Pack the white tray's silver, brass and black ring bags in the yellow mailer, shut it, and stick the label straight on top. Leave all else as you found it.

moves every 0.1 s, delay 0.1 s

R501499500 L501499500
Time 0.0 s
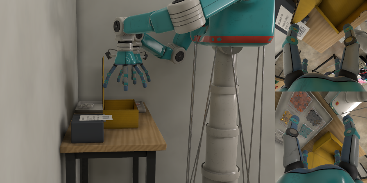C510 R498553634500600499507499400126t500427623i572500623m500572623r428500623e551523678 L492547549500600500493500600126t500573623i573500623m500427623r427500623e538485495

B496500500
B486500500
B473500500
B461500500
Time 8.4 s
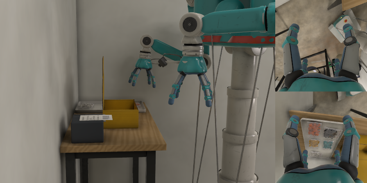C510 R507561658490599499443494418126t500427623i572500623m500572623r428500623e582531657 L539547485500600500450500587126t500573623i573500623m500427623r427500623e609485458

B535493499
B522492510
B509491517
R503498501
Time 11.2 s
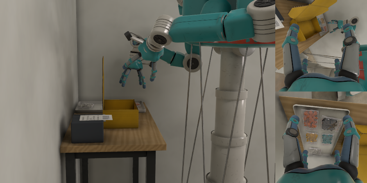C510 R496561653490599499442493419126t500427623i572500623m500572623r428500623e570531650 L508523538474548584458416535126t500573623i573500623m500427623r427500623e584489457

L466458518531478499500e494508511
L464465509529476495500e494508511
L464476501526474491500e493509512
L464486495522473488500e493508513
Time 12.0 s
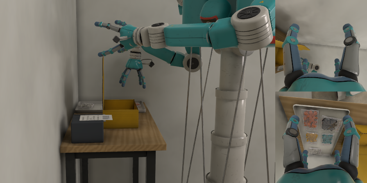C510 R496561653490599499442493419126t500427623i572500623m500572623r428500623e570531650 L476505542418507557451440437126t500573623i573500623m500427623r427500623e577495467

L495537495506482473500e494505511
L503540498504485472500e494505512
L511541502502488472500e495504511
L517540505500491472500e495503510
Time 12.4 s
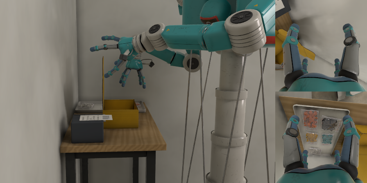C510 R496561653490599499442493419126t500427623i572500623m500572623r428500623e570531650 L475522540415537537450465421126t500573623i573500623m500427623r427500623e575497472

L522537507499494473500e495503510
L524531508499497475500e496502508
L526526509499499477500e496502507
L526522509499500480500e496501507
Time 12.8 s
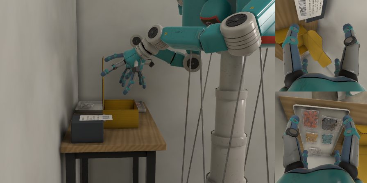C510 R496561653490599499442493419126t500427623i572500623m500572623r428500623e570531650 L484537543430564531447483417126t500573623i573500623m500427623r427500623e573499476

L524517509498501483500e497501506
L520512507498501486500e497500505
L516508505499501490500e498501504
L511505504500501493500
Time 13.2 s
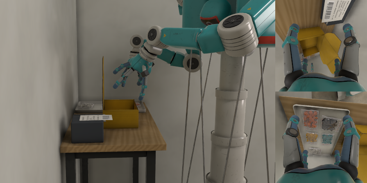C510 R496561653490599499442493419126t500427623i572500623m500572623r428500623e570531650 L495546546451582530443496418126t500573623i573500623m500427623r427500623e572499478

L506502502
hold
hold
hold
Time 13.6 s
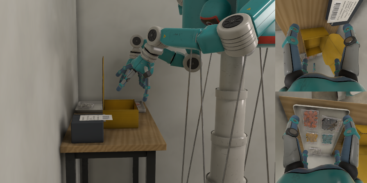C510 R496561653490599499442493419126t500427623i572500623m500572623r428500623e570531650 L497547547455584531442499418126t500573623i573500623m500427623r427500623e571499479

hold
hold
L500498501
hold
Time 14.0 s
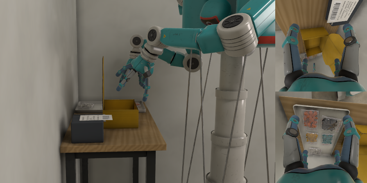C510 R496561653490599499441493419126t500427623i572500623m500572623r428500623e570531650 L497547547455584531442499418126t500573623i573500623m500427623r427500623e571499479

L501498500
L501498500
hold
R500500500500499500500t500507500i494500500m500494500r506500500
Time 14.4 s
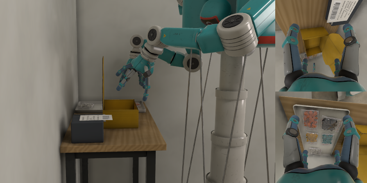C510 R496561653490599499441493419126t500427623i572500623m500572623r428500623e570531650 L497547547455584531442499418126t500573623i573500623m500427623r427500623e571499479

R500501499500497500500t500512500i488500500m500488500r512500500
R501504497501494500500t500511500
R501507494501490501500t500509499i490500499m500490499r510500499
R501510493501487501500t500506500i490500500m500490500r510500500
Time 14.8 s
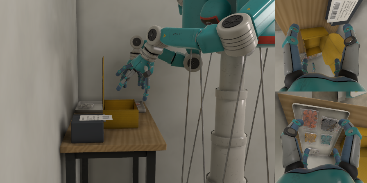C510 R496562652490599499445494417111t500438624i562500624m500562624r438500624e570531651 L497547547455584531442499418126t500573623i573500623m500427623r427500623e571499479

R501512492502485501500t500506500i489500500m500489500r511500500
R500512492502484501500t500505500i488500500m500488500r512500500
R500512492502483501500t500506500i496500500m500496500r504500500
R501512492502483501500t500507500i496500500m500496500r504500500
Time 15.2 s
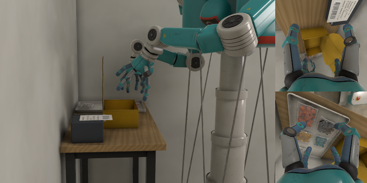C510 R496568649488599499467496406090t500446623i549500623m500549623r451500623e572530653 L497547547455584531442499418126t500573623i573500623m500427623r427500623e571499479

R501512491502484501500i499500500m500499500r501500500
R501512491501484501500t500501500i491500499m500491499r509500499
R500511492501485501500t500498500i499500500m500499500r501500500e501499504
R500509494501487500500t500503500i499500500m500499500r501500500
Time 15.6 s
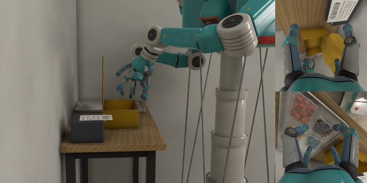C510 R496573645487599499491498400080t500451623i545500623m500545623r455500623e574529657 L497547547455584531442499418126t500573623i573500623m500427623r427500623e571499479

R500506495501491500500t500507500i493500500m500493500r507500500
R501503497501494501500t500502500i501500500m500501500r499500500
R501501499t500501500
hold
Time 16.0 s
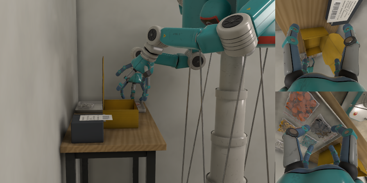C510 R496576643487599499503499400073t500455623i542500623m500542623r458500623e574529659 L497547547455584531442499418126t500573623i573500623m500427623r427500623e571499479

hold
hold
R498507500500500498500t500505500i495500500m500495500r505500500
R496516500500500496500
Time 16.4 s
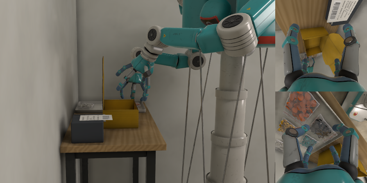C510 R496576643487599499504500400078t500454623i545500623m500545623r455500623e574529659 L497547547455584531442499418126t500573623i573500623m500427623r427500623e571499479

R495522499500500495500t500505500
R495523500501500495500t500505500i495500500m500495500r505500500
R496518500501500495500t500505500i495500500m500495500r505500500
R498512500t500505500i495500500m500495500r505500500
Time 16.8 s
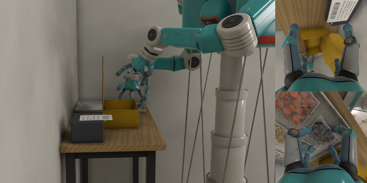C510 R494586643495600500504500400066t500460623i540500623m500540623r460500623e569530658 L497547547455584531442499418126t500573623i573500623m500427623r427500623e571499479

R500505499500500499500t500506500i495500500m500495500r505500500
R501502500t500505500i495500500m500495500r505500500
Rt500506500i495500500m500495500r505500500
Rt500506500i495500500m500495500r505500500
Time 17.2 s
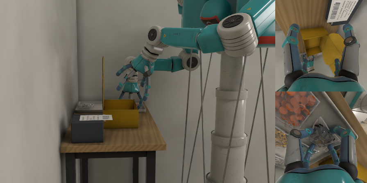C510 R494588643496600500504500400057t500465624i536500623m500536623r466500623e566530658 L497547547455584531442499418126t500573623i573500623m500427623r427500623e571499479

Rt500506500i495500500m500495500r505500500
Rt500506499i495500500m500495500r505500500
R500501500t500507499i495500500m500495500r505500500
R500500500i495500500m500495500r506500500
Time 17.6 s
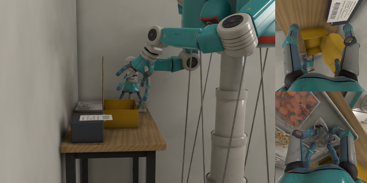C510 R494588643496600500504500400051t500469624i533500623m500533623r470500623e566530658 L497547547455584531442499418126t500573623i573500623m500427623r427500623e571499479

Rt500506500i495500500m500495500r506500500
Rt500505500i495500500m500495500r506500500
Rt500505500i494500500m500495500r506500500
Rt500506500i494500500m500494500r507500500
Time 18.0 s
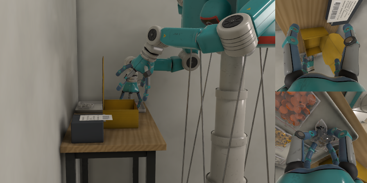C510 R494588642496600500504500400043t500475624i529500624m500531623r475500624e566530658 L497547547455584531442499418126t500573623i573500623m500427623r427500623e571499479

Rt500507499i494500499r507500499
Rt500507499i493500499m500494500r508500499
Rt500503499i493500499m500493499r508500499
Rt500501499r508500499
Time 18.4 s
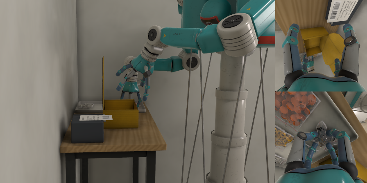C510 R494588642496600500504500400036t500479624i525500624m500529624r480500624e566530658 L497547547455584531442499418126t500573623i573500623m500427623r427500623e571499479

Ri494500499m500498499r508500499
Ri493500499r508500498
Rr508500498
Ri494500500r508500499
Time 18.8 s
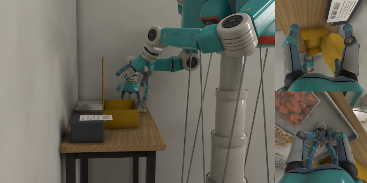C510 R494588642496600500504500400037t500478623i521500624m500528623r485500624e566530658 L497547547455584531442499418126t500573623i573500623m500427623r427500623e571499479

Ri493500500m500499500r508500499
R502497501500500500500i493500499r508500499
R504491501500500502500i492500499r504500498
R505482501500500504500i491500499e513499499
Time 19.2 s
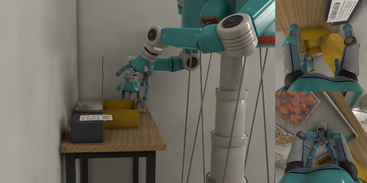C510 R494587643496600500504500400037t500478623i518500625m500529624r489500625e567530658 L497547547455584531442499418126t500573623i573500623m500427623r427500623e571499479

R507472500499500506500i492500499
R508466500499500507500i491500499
R508466501499500508500i490500498
R507470501499500507500i490500498
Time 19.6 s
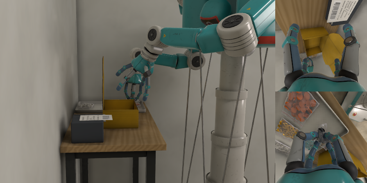C510 R496575643487599499504499400037t500478623i513500625m500529624r488500624e573529659 L497547547455584531442499418126t500573623i573500623m500427623r427500623e571499479

R505477501500500505500i489500500
R503485500500500503500i489500500
Ri488500498m500498499r504500498
Rt500509496i482500487m500486495r515500492
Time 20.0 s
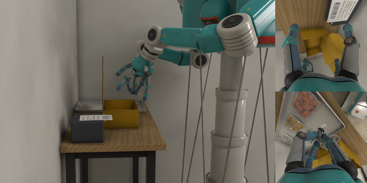C510 R498567643480598498504499400037t500479623i508500628m500528624r487500625e578528660 L497547547455584531442499418126t500573623i573500623m500427623r427500623e571499479

Rt500516492i472500477m500476489r526500483
Rt500521489i468500470m500471485r532500477
Rt500517491i470500473m500477488r532500477
Ri469500475m500482491
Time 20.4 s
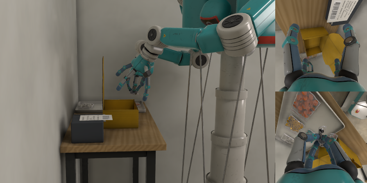C510 R498567643480598498504499400016t500486620i505500625m500515619r489500624e578528660 L497547547455584531442499418126t500573623i573500623m500427623r427500623e571499479

Ri467500475
hold
Ri465500475r530500478
Rm500483490
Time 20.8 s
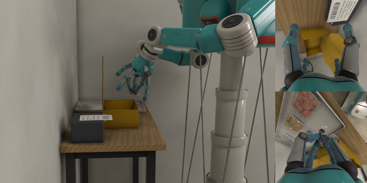C510 R498567643480598498504499400016t500485621i506500626m500514619r491500623e578528660 L497547547455584531442499418126t500573623i573500623m500427623r427500623e571499479

R500498500t500515491i464500474
R498495499500498502500
R496491497501495504500
R493487494502491505500i463500472
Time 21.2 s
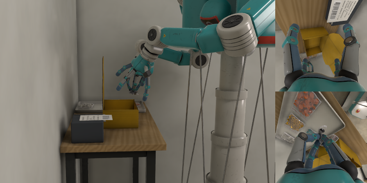C510 R497566643478598498506499400015t500486621i506500627m500514619r491500623e578528661 L497547547455584531442499418126t500573623i573500623m500427623r427500623e571499479

R490484491503488507500e495500504
R488483488503487509500i462500472
R487483485503487509500
R484486475502490507500
